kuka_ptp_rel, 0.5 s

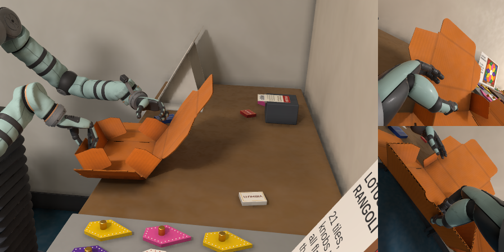R joints 35 25 -41 125 36 -104 75, 461 -43 49, 20 6 -98, 93 29 21, 1, tips 13 31 105, 18 44 106, 3 44 105. L joints 34 34 -21 88 103 -30 35, 604 106 98, 9 -98 -17, -100 -9 -2, 52, tips 13 -7 105, 18 -72 106, 3 -72 105. Torso joints 195. Base. Camera 877 -1057 556, -12 92 -38, 99 14 2

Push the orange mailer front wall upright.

R: PTP_REL {A1 0.56, A2 -0.07, A3 0.32, A4 -0.65, A5 0.37, A6 0.25, A7 -0.28}
R: GRIP(0.0)
R: SET_thumb({thumb_x 5.5, thumb_y 33.5, thumb_z -23.8})
R: SET_index({index_x -3.1, index_y -25.2, index_z -16.6})
R: SET_middle({middle_x 1.1, middle_y -10.9, middle_z -7.9})
L: PTP_REL {A1 -1.42, A2 -0.06, A3 0.15, A4 1.45, A5 -0.44, A6 0.59, A7 -0.64}
L: GRIP(52.7)
